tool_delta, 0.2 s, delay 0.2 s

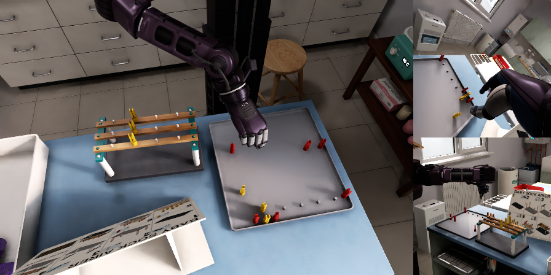R 92 580 360, 5 100 -7, 57 -9 -82, 18, tips 13 18 105, 13 60 105, 6 37 62, -9 34 55, -18 32 50. Base. Camera 809, -2 84 53, 100 3 0

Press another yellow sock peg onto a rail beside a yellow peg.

R488506556503502475493t500505499i500496500m500500500r500500499l501500500 B500500500
